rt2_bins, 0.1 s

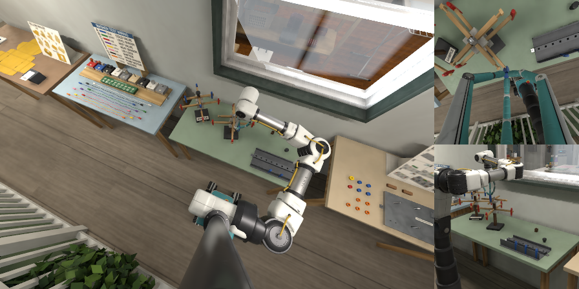R 524 68 353, 4 2 -100, -76 -64 -4, 8, tips 0 -11 199, 9 5 199, -8 5 199. Base. Camera 39 18 1177, 35 15 -92, 39 -92 0

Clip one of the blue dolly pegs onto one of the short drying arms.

0 130 132 129 127 127 133 255 128 128 128 128 128 128 128 128 128 128 128 128
